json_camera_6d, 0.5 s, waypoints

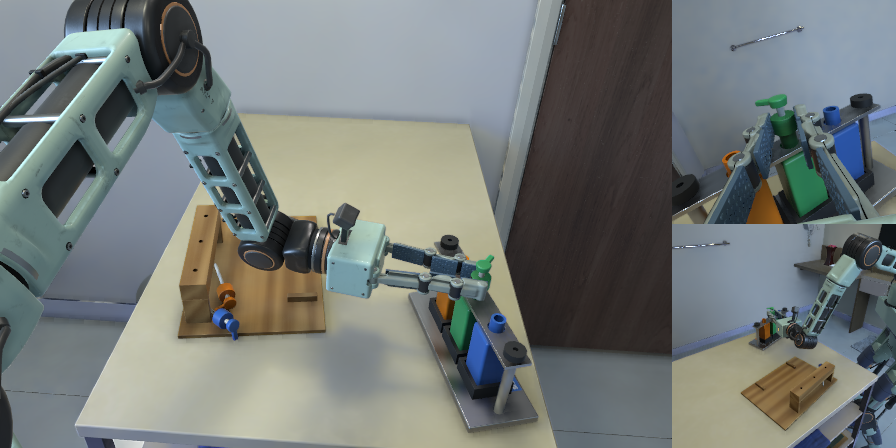R 175 71 749, 97 18 -18, -25 55 -80, 25. Base. Camera 623, 2 -82 -57
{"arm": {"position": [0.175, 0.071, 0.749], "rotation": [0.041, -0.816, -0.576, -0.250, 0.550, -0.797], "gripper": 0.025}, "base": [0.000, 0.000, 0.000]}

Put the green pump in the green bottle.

{"arm": {"position": [0.175, 0.078, 0.754], "rotation": [0.041, -0.816, -0.577, -0.250, 0.550, -0.797], "gripper": 0.015}, "base": [0.000, 0.000, 0.000]}
